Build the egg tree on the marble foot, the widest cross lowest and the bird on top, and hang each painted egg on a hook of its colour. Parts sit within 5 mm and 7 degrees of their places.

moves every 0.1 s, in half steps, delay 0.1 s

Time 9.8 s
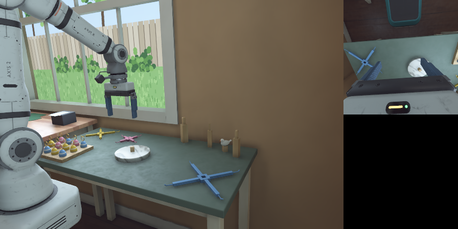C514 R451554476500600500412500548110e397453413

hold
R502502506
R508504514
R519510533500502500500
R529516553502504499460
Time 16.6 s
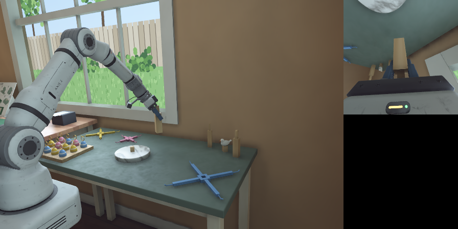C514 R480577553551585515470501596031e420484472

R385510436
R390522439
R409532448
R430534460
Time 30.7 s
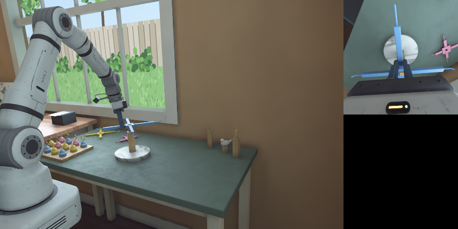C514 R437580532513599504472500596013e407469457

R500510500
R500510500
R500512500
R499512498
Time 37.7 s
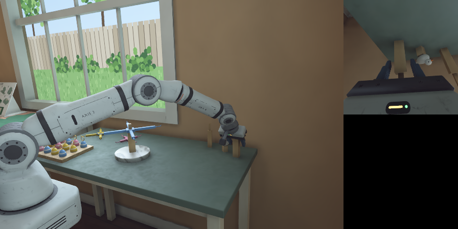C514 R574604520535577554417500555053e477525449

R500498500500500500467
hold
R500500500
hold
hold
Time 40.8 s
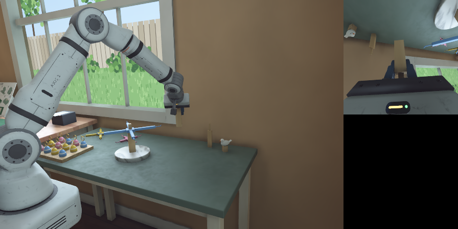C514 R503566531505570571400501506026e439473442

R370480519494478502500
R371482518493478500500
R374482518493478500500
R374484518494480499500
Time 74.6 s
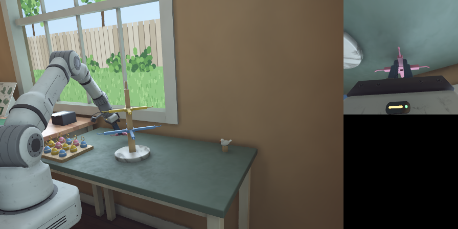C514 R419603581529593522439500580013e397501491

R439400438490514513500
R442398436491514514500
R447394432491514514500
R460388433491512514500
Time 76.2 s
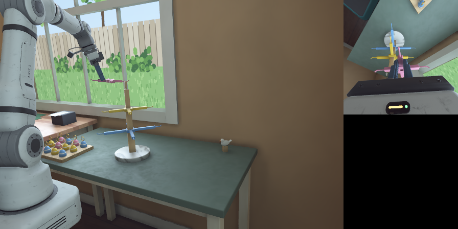C514 R421522537529595511466500594013e394459440

R583486474504510485500
R554500482502506489500
R530506490502504493500
R512506496
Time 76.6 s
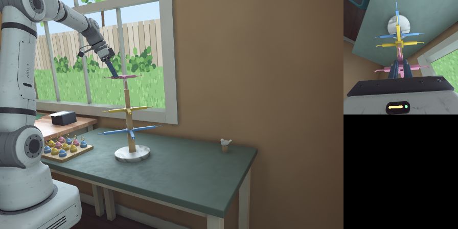C514 R436519532538592511472500596013e397458435

hold
hold
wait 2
R500502500
R502506499
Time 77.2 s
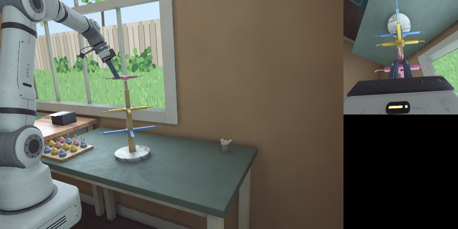C514 R437520532539591511473500596013e397458435

R503510500
R503510500
R500512500
R499512498
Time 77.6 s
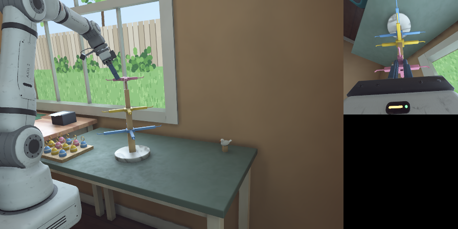C514 R438522532539591511473500596013e397458435

R499512498
R500510500
R500510500
R500512500
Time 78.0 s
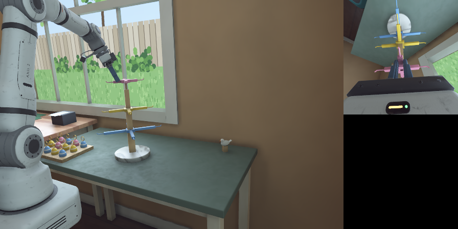C514 R437525532539591511473500596013e397458436

R500512500
R500512500
R500510500
R500510500
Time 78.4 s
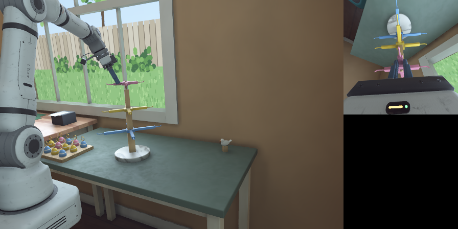C514 R438527532539591511473500596013e397458436

R500512500
R499512498
R499512498
R500510500
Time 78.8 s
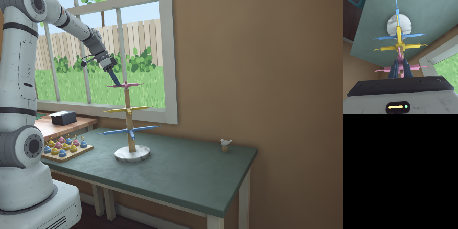C514 R437530532539591511473500596013e397458436

R500512500
R500512500
R500510500
R500510500
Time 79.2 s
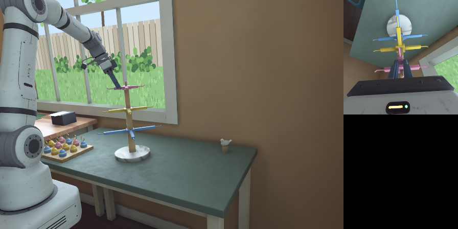C514 R437532532539591511473500596013e397458437

R502510499
R500500500500500500500
hold
hold
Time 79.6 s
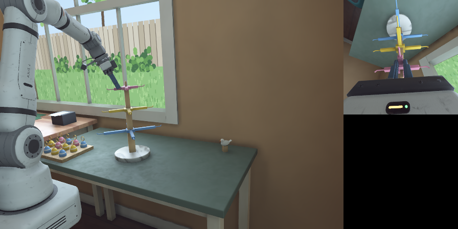C514 R438532532539591511473500596013e397458437

hold
hold
hold
R500500500500500500521
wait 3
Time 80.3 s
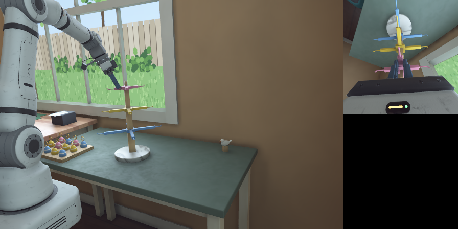C514 R438533532539591511473500596017e397458437

R499498498
hold
hold
hold
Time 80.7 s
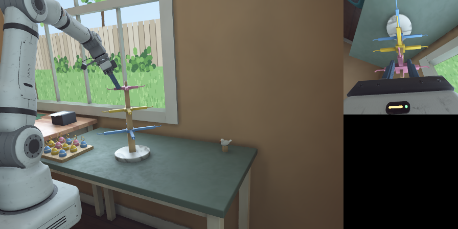C514 R437532532539591511473500596034e397458437

R496490498
R490478497
R488466497
R494460495
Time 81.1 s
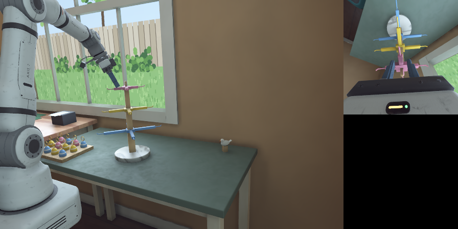C514 R436530532539591511473500596034e397458436

R516454491498502501500
R542454486498502501518
R574464485498502501500
R595478484
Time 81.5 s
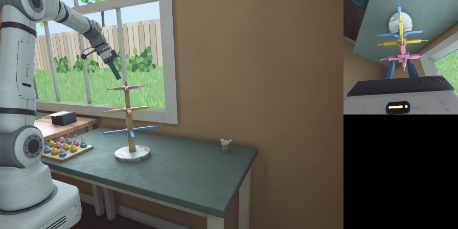C514 R441520530539592511473500596034e397457434

R609504486500502500500
R614528490
R612552494
R608568498500498497500
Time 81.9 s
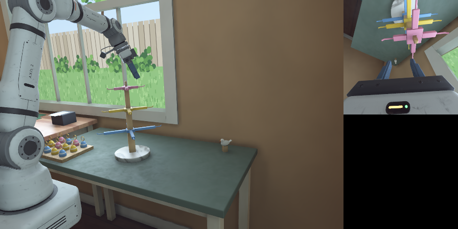C514 R464523528538592510474500597052e404459437

R604578500
R600584501502498496500
R598586502502498496500
R598586502501498494500
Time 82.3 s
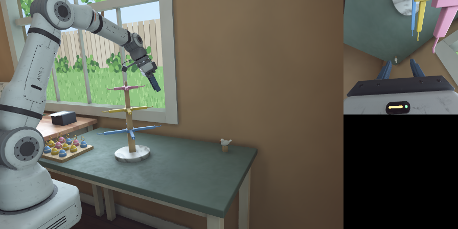C514 R486539528540591511473500596052e414464444

R601584502501500494500
R602584504502502493500
R602582504502504493500
R602582504503504490500
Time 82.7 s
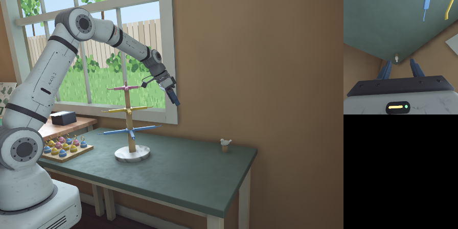C514 R507556529543590511474501596052e426472452

R602584504503504488500
R600586503505504486500
R598588505504504485500
R595588507504504485500
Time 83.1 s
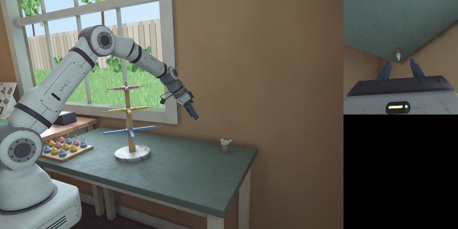C514 R528574530550586512477500597052e440484460

R592586507504504485500
R588582507505504484500
R574572505504504485500
R558558504502502489500
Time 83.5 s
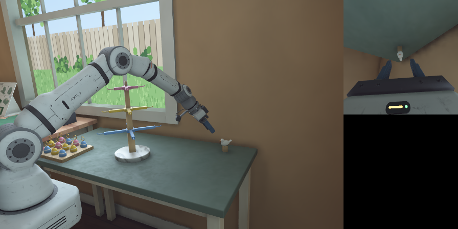C514 R547591531559580512480500598052e452501465

R540536503501502492500
R524522502
R510510503502500496500
R502502503
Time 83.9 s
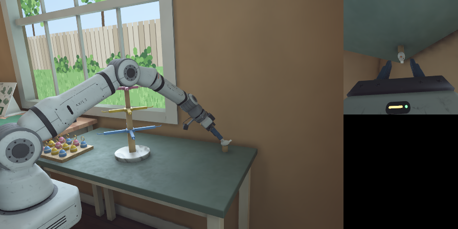C514 R555599531562577511481501598052e458512468

hold
hold
hold
R508510501
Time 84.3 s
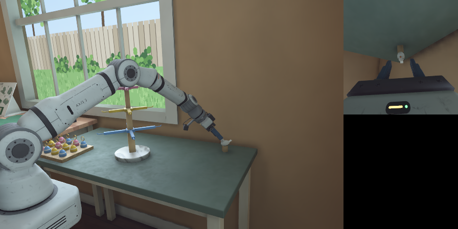C514 R555599532563577512481500598052e458512468

R521522505500498500500
R536540508
R543548511500498500500
R535542507
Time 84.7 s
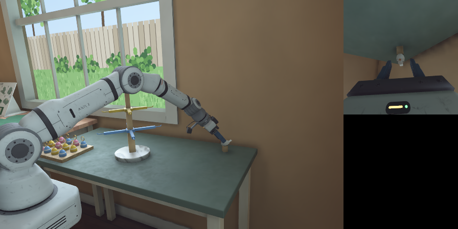C514 R560604533563577512480500598052e460518469

R524528502
R511510502
hold
hold
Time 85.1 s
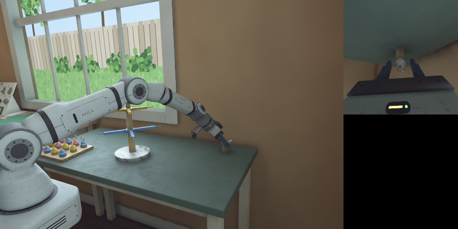C514 R565610534563577512480500598052e464528470

R498498501502498499467
R500500500
R499500498500500500500
hold
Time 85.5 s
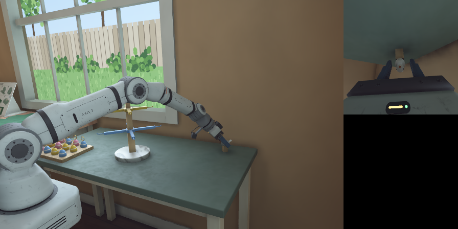C514 R565610534563577514479500598046e464528470

R500498500
hold
hold
hold
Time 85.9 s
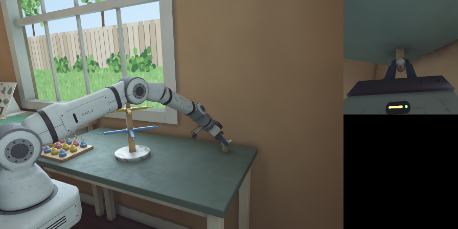C514 R565610534563577513479500598025e464528470

R500500500500500500492
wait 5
R500488500
R497476500
R488458501
R474446502
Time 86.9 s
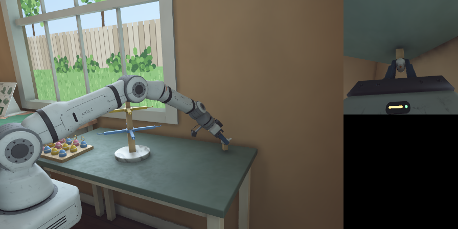C514 R564607534563577513479500598024e463527470

R454426502
R437412502
R427404502
R420404502
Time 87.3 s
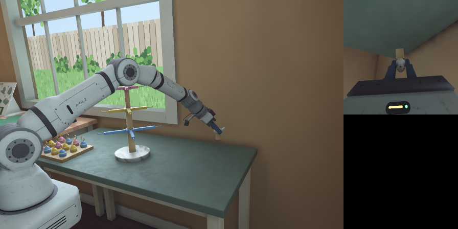C514 R554591534563576514479500598024e457511468

R417404502
R415404503
R415406503498500501500
R412408503
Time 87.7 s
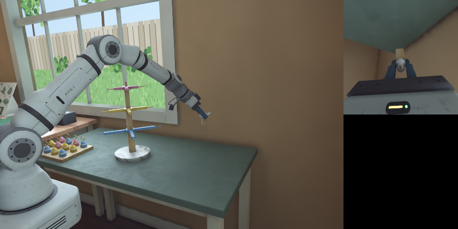C514 R537571535563576514479500598024e444492464

R410410502498498501500
R408412503
R408412503
R406412505
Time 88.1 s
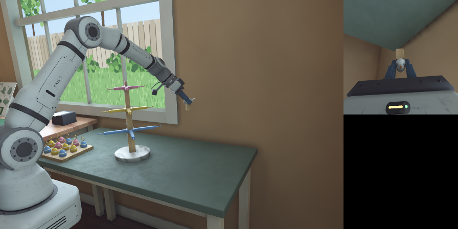C514 R518552535563576514478500598024e431477458

R407412502501498502500
R407414502
R410410502500498500500
R411408504
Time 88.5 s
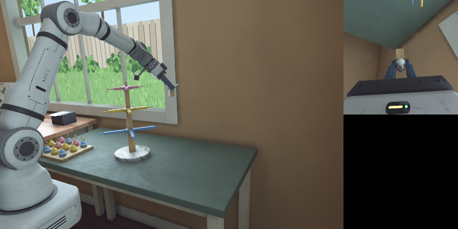C514 R498534535563577515477500597024e418467450

R411410504498498501500
R408414503
R401426504500496500500
R391442504
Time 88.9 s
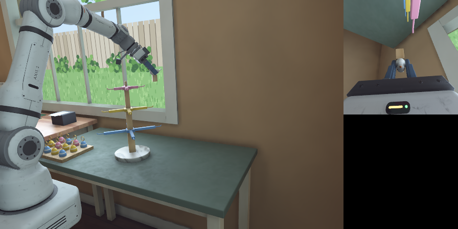C514 R479516535562577515476500597024e408462442

R388464503500498500500
R389484505498498501500
R404502504
R424514502501498502500
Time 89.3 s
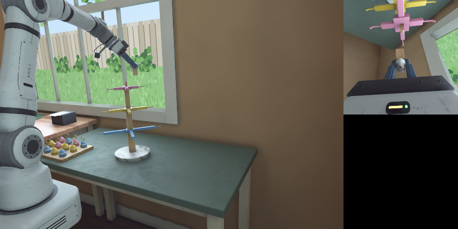C514 R457510535562576517474501596024e399458436

R454520502501498502500
R477520499
R491512502
hold
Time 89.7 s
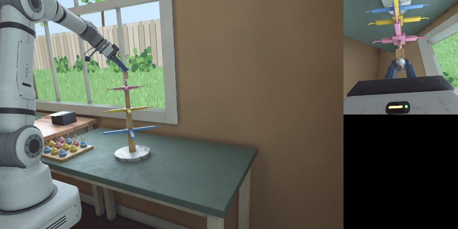C514 R448514535562577517473500596024e396457434

R500500500
hold
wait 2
R500502500
R500506500500498500500
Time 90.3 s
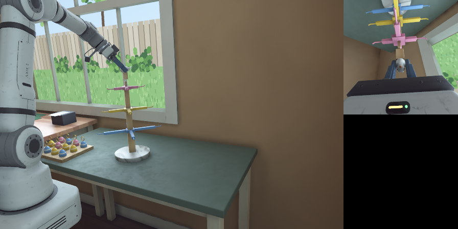C514 R448514535562577517473500596024e396457434

R499510498
R500510497500498500500
R500512497
R500512500
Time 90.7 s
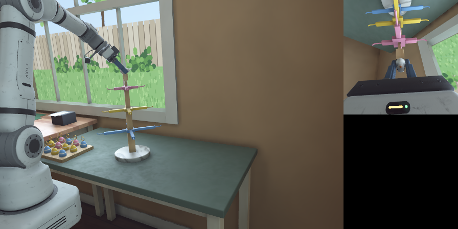C514 R448515535562577518472500596024e396457434

R500512500
R500512500
R500510500
R500510500
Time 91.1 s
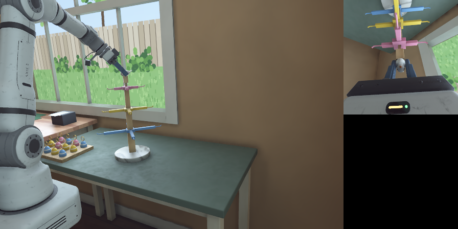C514 R448518535562577518471500596024e396457434

R499512498
R499512498
R500510500
R500512500
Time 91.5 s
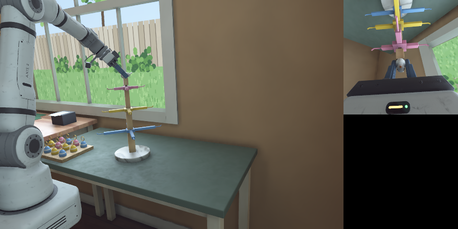C514 R448520535562577518472500596024e396458435

R500512500
R500512500
R500512500
R500500500
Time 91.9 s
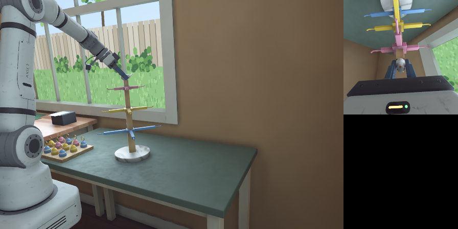C514 R448522535562576519471500596024e396458435

hold
hold
hold
hold
